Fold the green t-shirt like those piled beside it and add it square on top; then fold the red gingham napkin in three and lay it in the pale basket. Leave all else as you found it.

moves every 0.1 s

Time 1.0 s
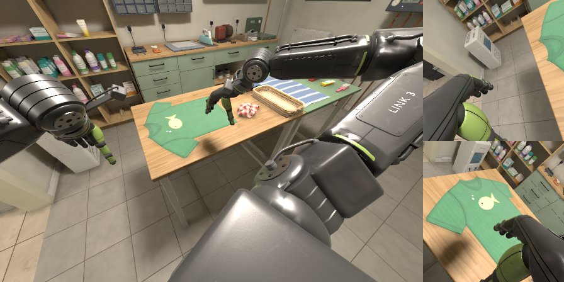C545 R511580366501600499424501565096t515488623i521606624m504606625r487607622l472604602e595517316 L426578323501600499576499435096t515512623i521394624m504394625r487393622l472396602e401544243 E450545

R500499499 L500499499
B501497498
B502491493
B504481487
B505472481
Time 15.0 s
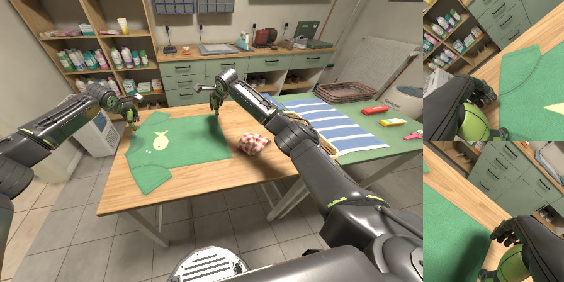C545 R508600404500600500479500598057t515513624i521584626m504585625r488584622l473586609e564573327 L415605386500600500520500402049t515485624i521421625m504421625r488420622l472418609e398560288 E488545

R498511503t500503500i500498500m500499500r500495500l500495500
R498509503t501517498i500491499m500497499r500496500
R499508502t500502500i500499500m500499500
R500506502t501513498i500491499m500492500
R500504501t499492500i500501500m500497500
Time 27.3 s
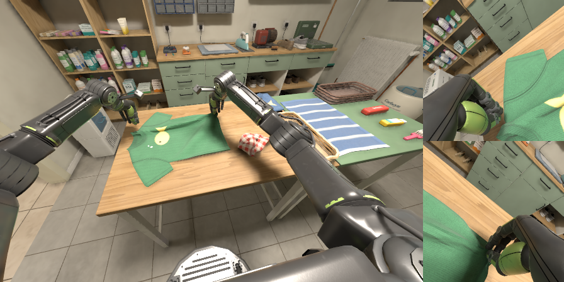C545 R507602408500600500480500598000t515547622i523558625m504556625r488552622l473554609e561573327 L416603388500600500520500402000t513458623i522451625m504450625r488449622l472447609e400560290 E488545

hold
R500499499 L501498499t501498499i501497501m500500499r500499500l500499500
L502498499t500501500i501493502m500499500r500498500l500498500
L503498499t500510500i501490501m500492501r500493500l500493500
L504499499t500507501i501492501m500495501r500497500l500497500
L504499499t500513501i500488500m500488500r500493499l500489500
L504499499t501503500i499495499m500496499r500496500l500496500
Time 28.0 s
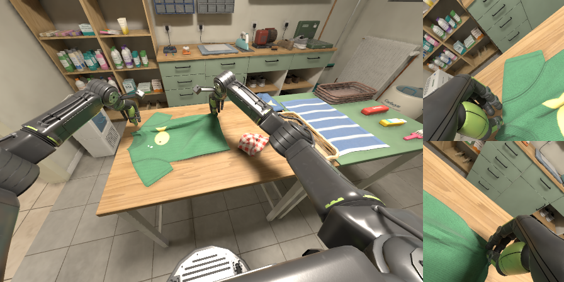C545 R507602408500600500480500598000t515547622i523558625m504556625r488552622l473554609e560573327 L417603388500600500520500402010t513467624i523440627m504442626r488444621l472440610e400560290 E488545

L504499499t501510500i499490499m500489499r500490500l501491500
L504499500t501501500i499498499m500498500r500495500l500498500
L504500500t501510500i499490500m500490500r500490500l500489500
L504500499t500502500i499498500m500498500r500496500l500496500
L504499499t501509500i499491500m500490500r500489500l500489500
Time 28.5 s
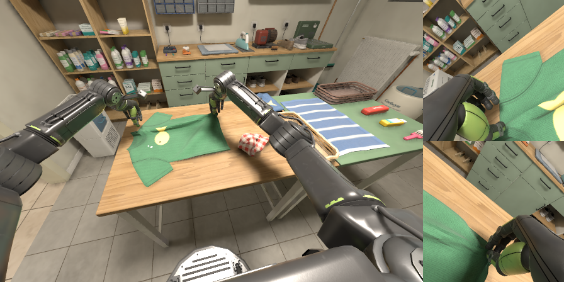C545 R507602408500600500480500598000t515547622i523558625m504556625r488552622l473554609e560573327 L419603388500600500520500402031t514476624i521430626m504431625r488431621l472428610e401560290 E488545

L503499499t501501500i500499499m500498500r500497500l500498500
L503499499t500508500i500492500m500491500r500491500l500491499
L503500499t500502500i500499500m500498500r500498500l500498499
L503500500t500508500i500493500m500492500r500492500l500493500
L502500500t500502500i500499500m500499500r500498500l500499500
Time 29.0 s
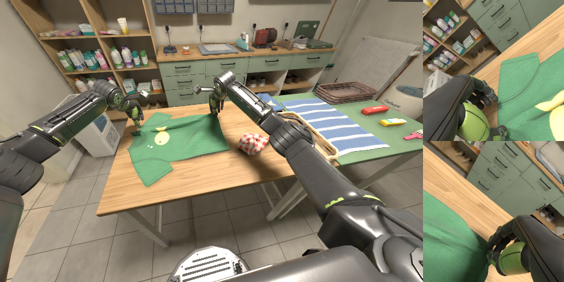C545 R507602408500600500480500598000t515547622i523558625m504557625r488552622l473554609e560573327 L420604389500600500520500402045t515483624i521423625m504423625r488423622l472420609e401561291 E488545

L502500499t500507500i500494500m500494500r500494500l501496500
L502500499t500502500i500498500m500499500r500499500l500499500
L502500499t500506500i500494500m500494500r500494500l500494500
L502500499
L501501499l500496500
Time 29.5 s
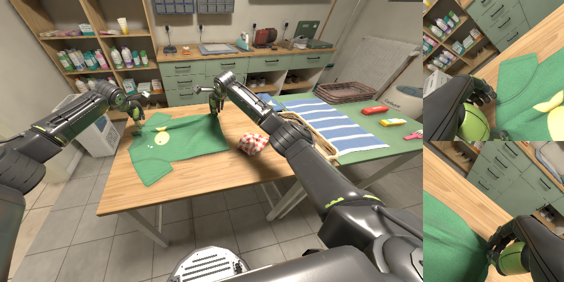C545 R507602408500600500480500598000t515547622i523558625m504556625r488552622l473554609e560573327 L421604389500600500520500402057t515489624i521417626m504417625r488416622l472414609e402561291 E488545

L501501499
L501501498
L501501498
L500504499
L500507499
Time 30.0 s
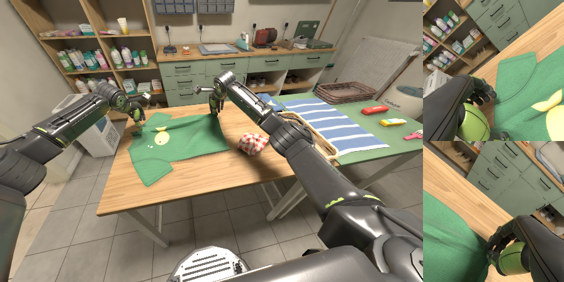C545 R507602408500600500480500598000t515547622i523558625m504557625r488552622l473554609e560573327 L421606389500600500520500402061t515491624i521415625m504415625r488414622l472412609e402562291 E488545

L500510499
L500511499
L501510499
L501509499e502502501
L501509499
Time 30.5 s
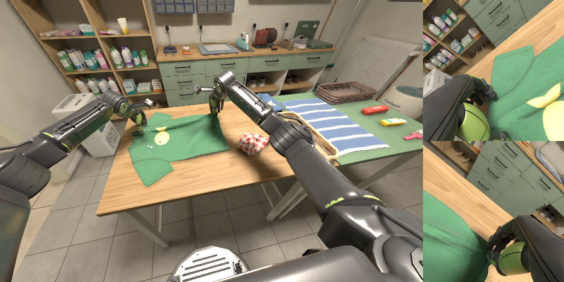C545 R507602408500600500480500598000t515547622i523558625m504556625r488552622l473554609e560573327 L422613388500600500520500402061t515491624i521415625m504415625r488414622l472412609e402564291 E488545

L500507499
L500506499
L500504499
hold
hold
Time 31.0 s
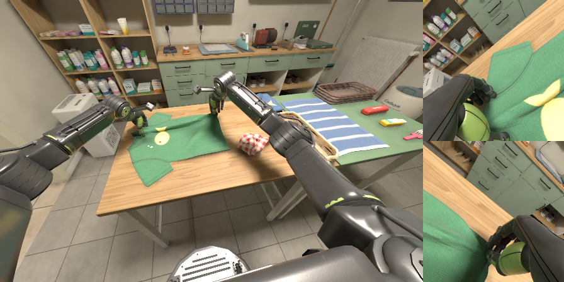C545 R507602408500600500480500598000t515547622i523558625m504556625r488552622l473554609e560573327 L421616389500600500520500402061t515492624i521415625m504415625r488414622l472412609e402566291 E488545

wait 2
Lt500498500r500504500l500505500
Lt501493500i500503500m500502500r500506500l500507500
Lt501488500i500505500m500503500
Lt501486500i500507500m500504500r500503500
Lt501487499i500507500m500505500r500503500l500502500
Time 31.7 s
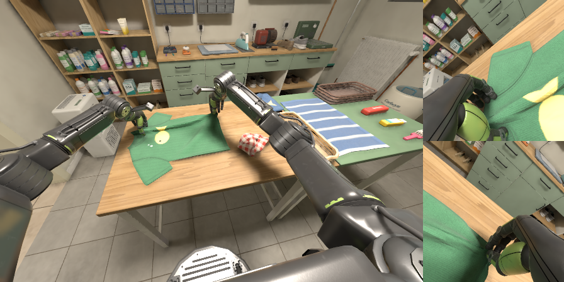C545 R507602408500600500480500598000t515547622i523558625m504557625r488552622l473554609e560573327 L421616389500600500520500402049t515482624i521419626m504417625r488420622l472419609e402566291 E488545

Lt500493499m500505500r500505500l500504500
Li500504499r500505500l500505500
Lt499502500i500501500r500502500l500502500
Lt499507501i500498500m500499500r500498500l500497500
Lt499510501i500496500r500495500l500495500
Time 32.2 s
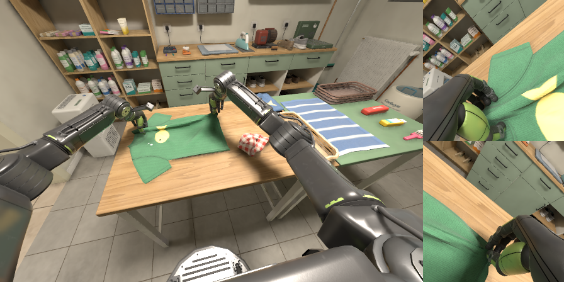C545 R507602408500600500480500598000t515547622i523558625m504557625r488552622l473554609e560573327 L421616389500600500520500402040t515478624i521424625m504422625r488424622l472422609e402566291 E488545

Lt500509501
Lt500508500i500497500m500499500
Lm500499500
Lt500505500
Lt501500500r500504500l500504500
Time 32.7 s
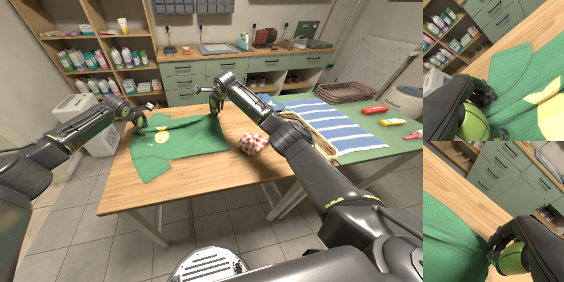C545 R507602408500600500480500598000t515547622i523558625m504557625r488552622l473554609e560573327 L421616389500600500520500402052t515487624i521420625m504421625r488420622l472418609e402566291 E488545

Lt501490500i500504500m500502500r500506500l500505500
Lt502479497i499509499m500505499r500505500
Lt502471494i499514498m500507499
Lt501479495i500512498m500507499r500504500l501504500
Lt500493499i500506500m500506500r500506500l501506500
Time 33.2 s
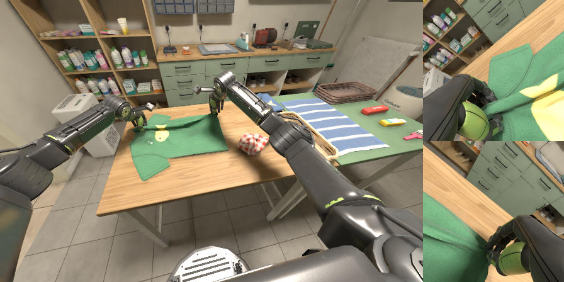C545 R507602408500600500480500598000t515547622i523558625m504557625r488552622l473554609e560573327 L421616389500600500520500402016t517461620i521433624m504428624r488426622l472424609e402566291 E488545

Lt500503501r500506500l500506500
Lt499508503i500499501m500501501r500502500l500502500
Lt499513503i500495501m500497501r500497500l500497500
Lt499516503i500493501m500495501r500494500l500494500
Li500493501
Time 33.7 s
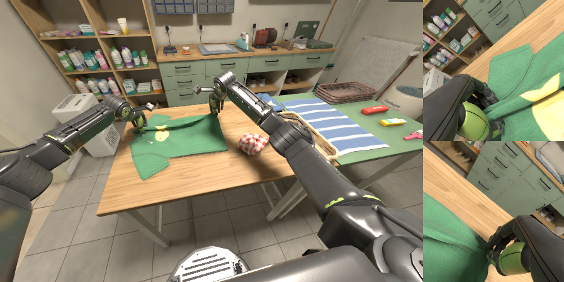C545 R507602408500600500480500598000t515547622i523558625m504557625r488552622l473554609e560573327 L421616389500600500520500402028t515473623i521430625m504429625r488428622l473426609e402566291 E488545

Lt500509502i500494501m500496501
Lt500506501
Lt500505500i501497500
Lt500502500i501500500m500501500r500502500l500502500
Lt500498500r500505500l500504500
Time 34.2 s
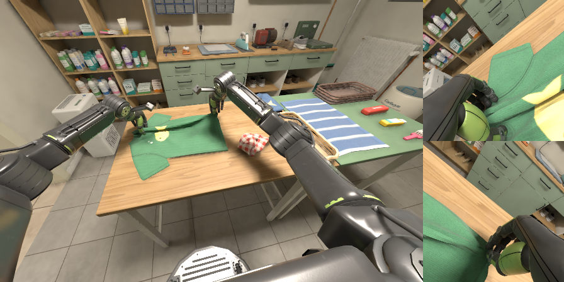C545 R507602408500600500480500598000t515547622i523558625m504557625r488552622l473554609e560573327 L421616389500600500520500402041t515482624i521425626m504425626r488426622l472424609e402566291 E488545

Lt501488498i500506499m500503499r500505500l500505500
Lt502479496i499511498m500505499l500504500
Lt502472492i499515497m500507498r500502500
Lt502477492i499513497m500508498r500503500l500503500
Lt501489496m500506499r500505500l500504500
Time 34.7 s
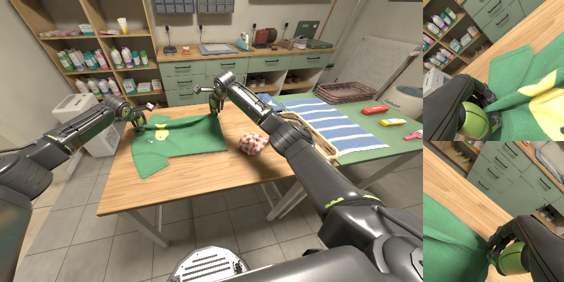C545 R507602408500600500480500598000t515547622i523558625m504557625r488552622l473554609e560573327 L421616389500600500520500402005t517456618i521438623m504433623r488432622l472430609e402566291 E488545

Lt500500501i500504499m500503500r500505500l500505500
Lt499503502i500503500r500504500l500504500
Lt499505503i500502501m500501501r500503500l500504500
Lt499503502i500502500r500503500
Lt500499500i500503499m500502500l500503500
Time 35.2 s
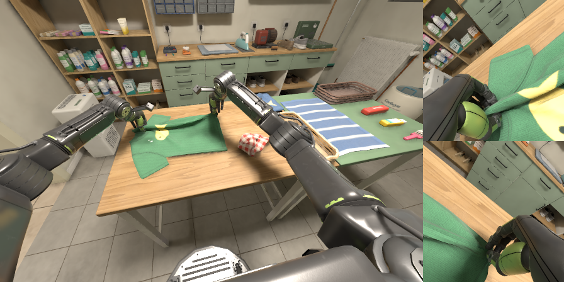C545 R507602408500600500480500598000t515547622i523558625m504557625r488552622l473554609e560573327 L421616389500600500520500402008t516460622i521439624m504436624r488439622l472437609e402566291 E488545

Lt500496499i500504499m500503500r500503500
Lt500495498i500504499
Lt501492497i500506498m500503499l501501500
Lt502483493i500511497m500506498r500501500l500501500
Lt502480491i500513496m500506498
Lt503478489i499514495m500507498r500501500l500501500
Lt503477488i499516494m501507497r500502500l500502500
Lt503477488m501507497
Lt503476488m500507497r500502500l500502500
Li499517494
Lm500508497r500502500l500501500
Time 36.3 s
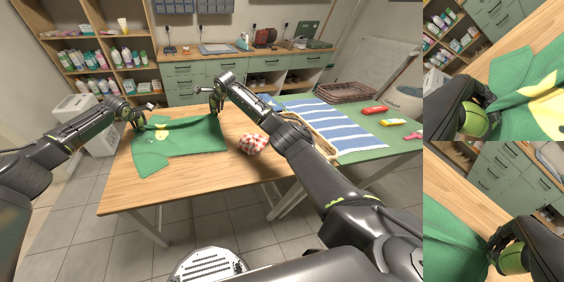C545 R507602408500600500480500598000t515547622i523558625m504557625r488552622l473554609e560573327 L421616389500600500520500402001t517457621i522440625m504440624r488443622l472442609e402566291 E488545

Ll500501500
Lt503475487i498518493m501509497
Ll500501500
L501500499500500501500r500501500
Li500519493l501501500
L500500499
Lt503474487r500501499
Li499519492l500501500
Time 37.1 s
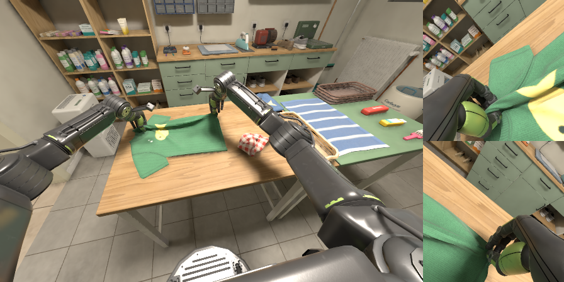C545 R507602408500600500480500598000t515547622i523558625m504557625r488552622l473554609e560573327 L421616389500600500520500402001t517457622i521441625m504441625r488445622l473444609e402566291 E488545

L500498499m500509496r500501500
R501497499 L500494499t503473486r500501500
R501496499 L500488499
R501494499 L500482500
R500492499 L500478500r500501500
